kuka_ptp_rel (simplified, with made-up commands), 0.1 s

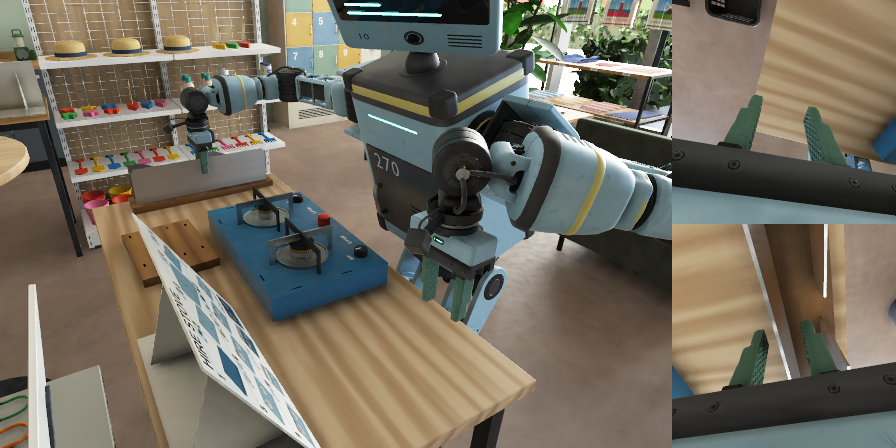R joints 98 86 -85 86 90 -86 0, 395 -613 102, 1 0 -100, -1 -100 0, 36. L joints 142 84 -110 125 101 -100 45, 340 403 216, 0 1 -100, 6 -100 -1, 46. Torso joints 476. Base. Camera 745 779 614, -46 -76 -46, -86 52 0

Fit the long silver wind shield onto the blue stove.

R: PTP_REL {A1 -0.53, A2 -0.08, A3 -0.26, A4 -0.08, A5 0.01, A6 0.80, A7 -0.01}
